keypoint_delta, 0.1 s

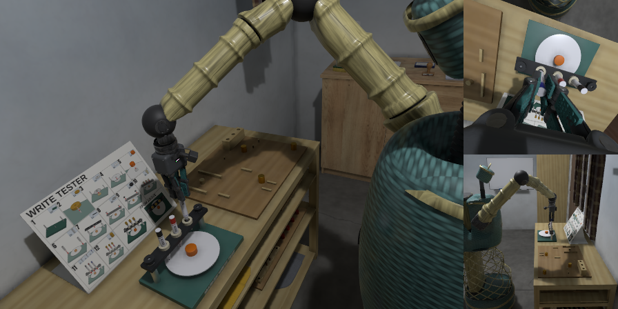R -232 572 749, 1 100 -1, -52 0 -86, 12. Base. Camera 794, -7 53 85, 99 13 0

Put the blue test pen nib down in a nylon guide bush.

R500505500494500490506501510 B500500500
